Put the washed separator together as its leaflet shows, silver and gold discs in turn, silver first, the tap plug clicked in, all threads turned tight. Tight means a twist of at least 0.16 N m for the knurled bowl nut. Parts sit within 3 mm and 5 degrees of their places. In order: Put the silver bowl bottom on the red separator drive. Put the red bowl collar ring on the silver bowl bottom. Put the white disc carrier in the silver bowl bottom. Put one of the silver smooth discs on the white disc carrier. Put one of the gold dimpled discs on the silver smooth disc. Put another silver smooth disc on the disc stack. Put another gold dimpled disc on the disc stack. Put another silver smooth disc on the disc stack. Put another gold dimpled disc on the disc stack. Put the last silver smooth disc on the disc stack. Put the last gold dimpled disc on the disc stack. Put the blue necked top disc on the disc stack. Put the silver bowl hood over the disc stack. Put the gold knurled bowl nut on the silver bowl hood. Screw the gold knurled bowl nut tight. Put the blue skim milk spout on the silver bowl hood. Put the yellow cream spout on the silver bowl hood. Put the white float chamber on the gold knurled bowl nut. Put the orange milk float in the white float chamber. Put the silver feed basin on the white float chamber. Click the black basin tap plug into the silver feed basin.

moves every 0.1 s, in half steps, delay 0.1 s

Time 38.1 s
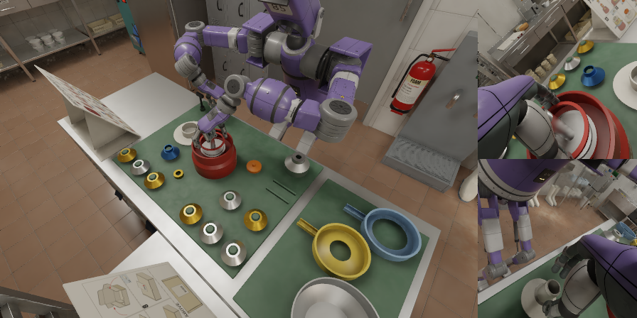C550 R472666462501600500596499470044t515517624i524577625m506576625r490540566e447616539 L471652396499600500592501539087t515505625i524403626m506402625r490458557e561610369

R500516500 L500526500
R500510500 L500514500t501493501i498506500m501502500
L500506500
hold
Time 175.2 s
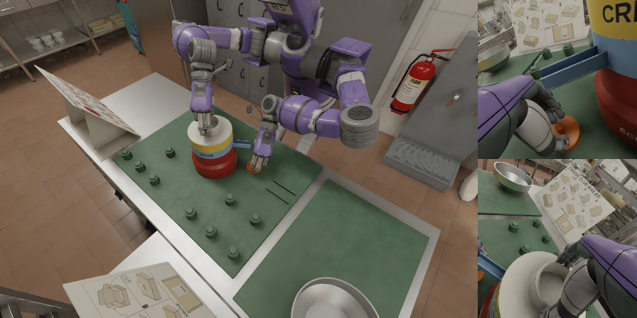C550 R471630396500600499488499401068t515505625i523588626m506588625r490543556e444596489 L509673387477597497512506599023t515473624i524434625m507434625r490460566e577610365

Rt500499500i500502500m500502500 Lt500495500i500505500m500505500
Rt500499500i500502500m500502500 Lt500495500i500505500m500505500
R500496500t500498500i500502500m500502500 Lt500495500i500505500m500505500
R500476500t500495500i500504500m500505500r500499501 Lt500495500i500506500m500505500
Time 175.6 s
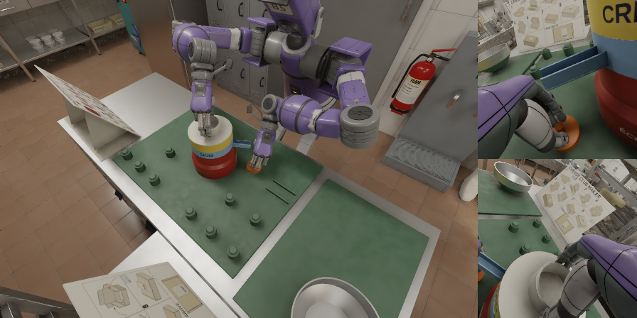C550 R471631396500600499488499401072t515503625i524590626m506590625r490543556e444596489 L509673387477597497512506599012t515468625i524441626m507440625r490460566e577610365

R498454504500498500500t500496500i500504500r500499505 Lt500495500i500506500m499500500
R493450528500490500500t500497500i500503500r500497506 Lt500499500i500506500
R484462559500482500500i500502500r500498507 L501500502t500496498i499502499m500502499e498494501
R478480587500472500500r500499505 L506476498t500492497i498503498m500505498r500500498e508480501
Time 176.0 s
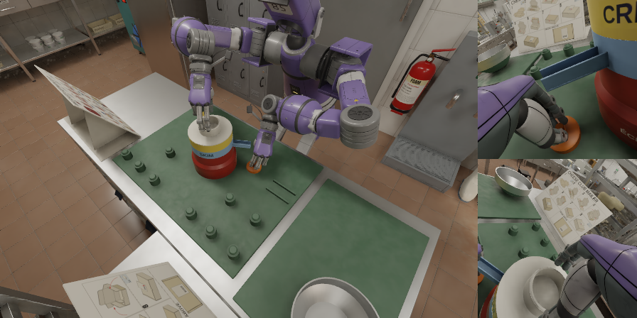C550 R470622399500600499492499400081t515499625i524594626m506595625r490541561e444594494 L509673387477597497512506599007t515465625i525445626m506441625r490460566e576610365

R476494601500468500500 L509444496t501488496i498505497m500507498r500500497e522462499
R475512606502466499500r500500502 L515418494t501490497i499504498m500505498e532452499
R476528605502466499500 L520410493t501493498m500504499r500500497e540446503
R475538604502466499500e507540600 L522406489i499503499r500500497
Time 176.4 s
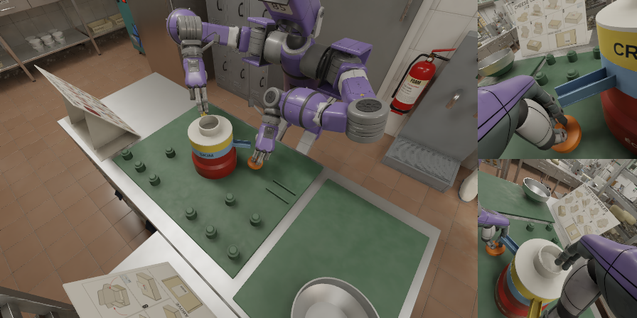C550 R465622420500600498515498401082t515498625i524595626m506595625r490540566e442600514 L511661386477597497512506599005t515464624i524445625m507443625r490460563e583600365

R476544601502466499500e514538599 L523406490t501491497
R476540601500466500500e522530596 L520402490t501490497i499504498m499505497r500499497
R476546601502466499500e528532587 L517412492499502498500t501492498m499505498
R476542598502468499500e532526583 L498416497499512498500t501493498i499504499m500504498r500499497
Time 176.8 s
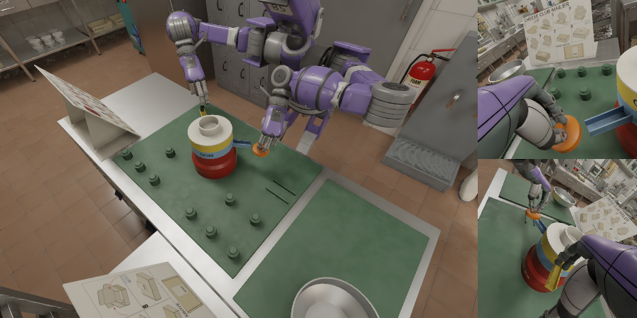C550 R459631441500600498538498408082t515498625i524595626m506595625r490540566e446608535 L516641384477597497512507599005t515464624i524445625m506443625r490459559e592590367

R476544598502468499500e535520576 L474424505500526500500
R476544601503468500500 L444438512500542500500r500499498
R476544601503466500500 L423450518500552500500
R474542599500466500500 L411458522500556500500
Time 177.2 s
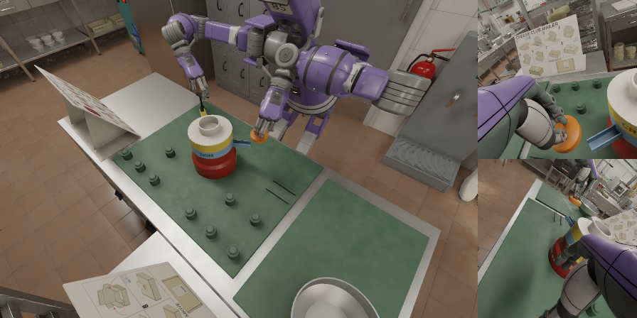C550 R454640461501600499558498419082t515498625i524595626m506595625r490540566e454611550 L508627386477597501534507594006t515464624i524445626m506442625r490458557e591586369

R475544594500468500500 L407458522500560500500t501491497m499505497
R483546570502478499500 L408462524501560502500t501490497i499505498m499506497r500499500
R488544541503486500500 L408470524501558502500
R495526516 L408486521500556503500
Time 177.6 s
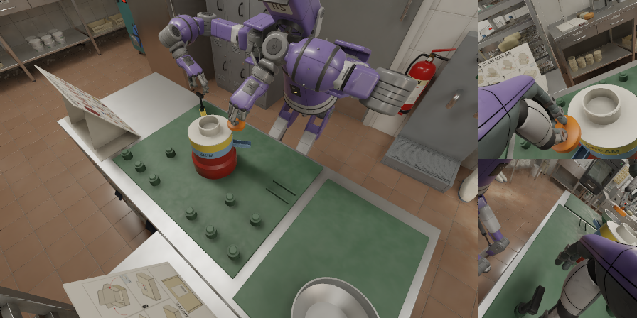C550 R450649478502600499573498431082t515498625i524595626m506595625r490540566e460612558 L490618391480597511569506572005t515464624i524445625m506443625r490457556e582587369

R498510504 L413502520500556503500
L429514518501546502500
L448518514501534502500e461518504
L470514507
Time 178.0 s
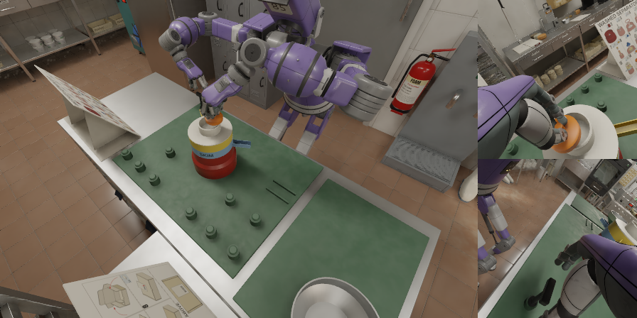C550 R450651479501600499574499432082t515498625i524595626m506595625r490540566e460612558 L474618395485597518590506543005t515464624i524445625m506443625r490457556e571591369

L491506502498506501500
hold
hold
L498504501494500499500
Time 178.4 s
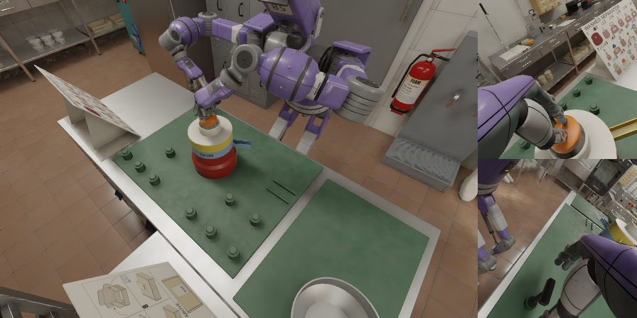C550 R450651479501600499574499432082t515498625i524595626m506595625r490540566e460612558 L471619395485597518592507538005t515464624i524445625m506443625r490457556e570591369

L498508504488500497500
L498522507486500495500t500490497r500500499
L498536504
L500544500
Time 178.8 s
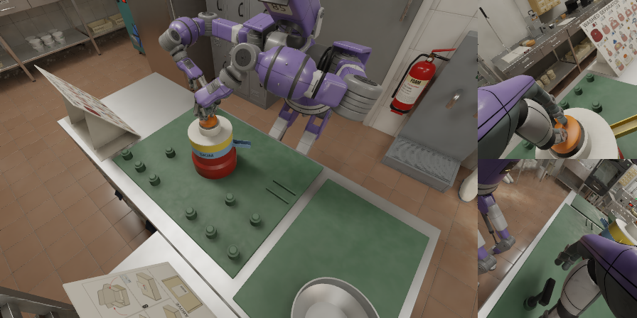C550 R450651479501600499574499432082t515498625i524595626m506595625r490540566e460612558 L471623396487599511592508538005t515464624i524445625m506443625r490457556e568591370

L502538499
L500522500t500492497i499503499m500505498
L500508500499500498500t500493498i500502499m500504498
Lr500500501
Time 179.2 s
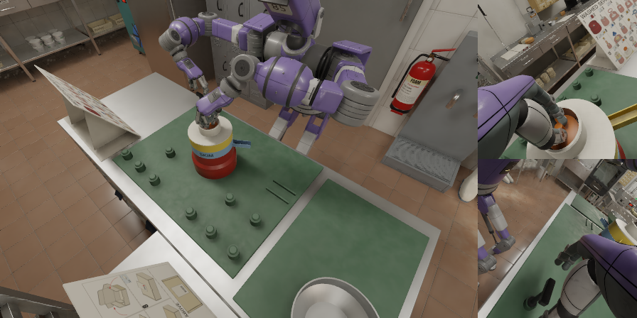C550 R450651479501600499574499432082t515498625i524595626m506595625r490540566e460612558 L471629396487599511592508538005t515464624i524445625m506443625r490457555e568594369

hold
Lt500495499m500503499
Lt500498500i500501500m500501500r500500499
L501502502t500501500i500499500m500499500r500500499
Lt500501500i500498500m500499500
Lt500502500i500498500m500498500
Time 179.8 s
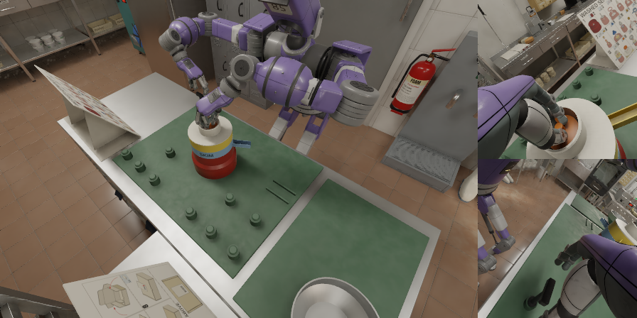C550 R450651479501600499574499432082t515498625i524595626m506595625r490540566e460612558 L471629396488599510592507538007t515465624i525444625m506441625r490457555e568594369

Lt500502500
hold
Lt500502500m500499500
L499498498
L499476498t500502500
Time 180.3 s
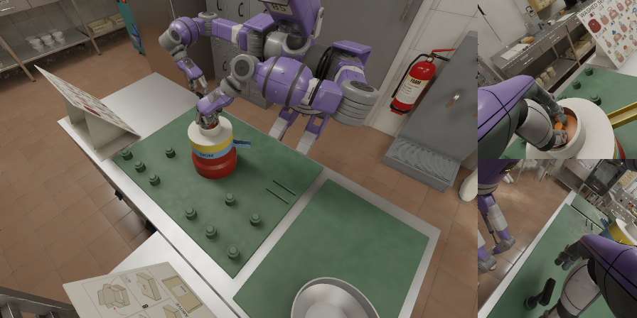C550 R450651479501600499574499432082t515498625i524595626m506595625r490540566e460612558 L471629396488599510592507538009t515466624i525442625m506440625r490457555e568594369

L502454493m500499500e505474506
L523458470498498504500t500499500i499497500r500501503
L546482441495494506500t500499500r500501505
L563504420493492508500r500501505
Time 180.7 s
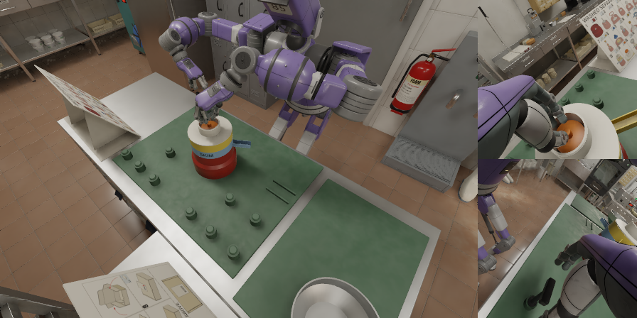C550 R450651480501600499574499432082t515498625i524595626m506595625r490540566e460612558 L474622392487599509592509539012t515467624i524441625m506439625r490457557e575592368

L568514414493492508500m501500500r500501505e593522480
L568518414493492508500r500501505
L568518414490492507500r500501504
L570520413492492506500r500501503
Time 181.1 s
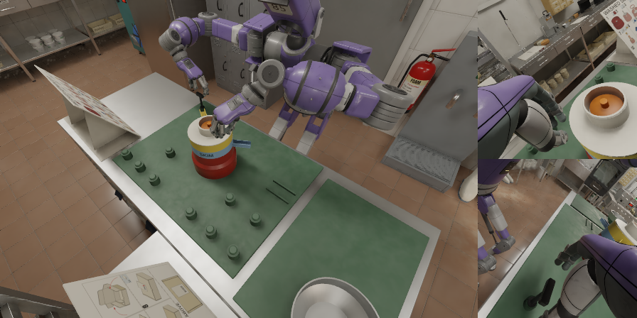C550 R450651479501600499574499432082t515498625i524595626m506595625r490540566e460612558 L488625374480598503589516543012t515467624i524439625m506439625r490459564e594598365

L568518414492492506500
L568520411492490506500e582524509
L568520411492490509500
L568518414492492509500
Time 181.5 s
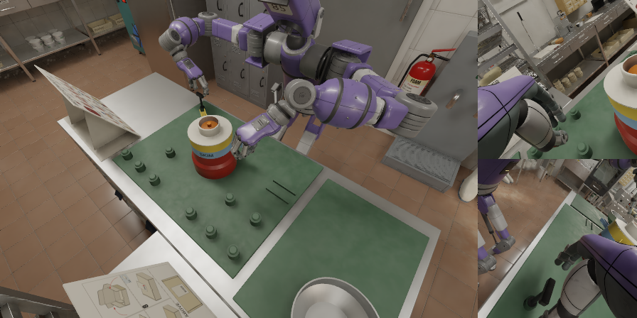C550 R450651479501600499574499432082t515498625i524595626m506595625r490540566e460612558 L502629356476597496585523548012t515467624i524439625m507439625r490460566e611603367

L568518414492492506500
L567518412492492506500
L567522412492492506500
L566520415492492506500
